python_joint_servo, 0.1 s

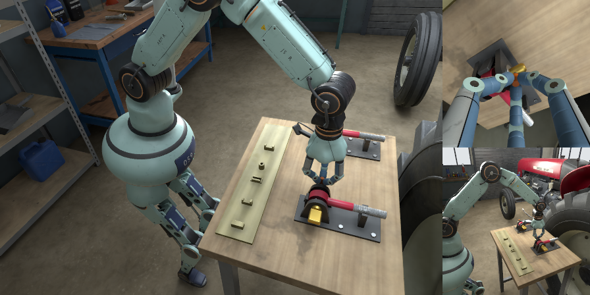R joints 10 31 93 3 46 -42, 527 -88 90, 5 1 -100, 87 50 4, 6, tips 0 -12 146, 9 5 146, -10 5 146. Torso joints 279. Base. Camera 520 -659 671, -33 68 -65, 93 37 -9
arm.servo_j([0.172, 0.545, 1.622, 0.058, 0.801, -0.727])
arm.gripper.move(0.006)
arm.move_thumb(0.000, -0.012, 0.146)
arm.move_index(0.009, 0.005, 0.146)
arm.move_middle(-0.010, 0.005, 0.146)
torso.move(0.279)
base.move(0.000, 0.000, 0.000)

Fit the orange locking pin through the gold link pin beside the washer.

arm.servo_j([0.172, 0.541, 1.645, 0.063, 0.764, -0.732])
arm.gripper.move(0.000)
arm.move_thumb(0.000, -0.004, 0.142)
arm.move_index(-0.001, -0.002, 0.140)
arm.move_middle(-0.001, -0.001, 0.141)
